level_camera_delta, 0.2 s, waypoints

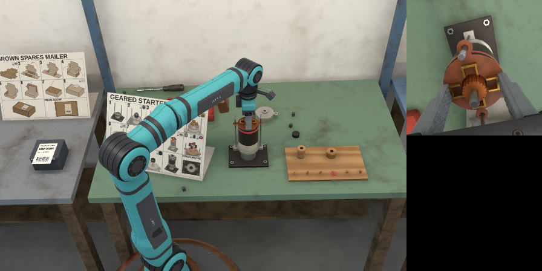R 89 1191 1347, 0 100 0, -3 0 -100, 60. Base. Camera 1391, -5 68 73, 100 7 0

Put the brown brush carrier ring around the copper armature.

R499502499500500500490 B500500500
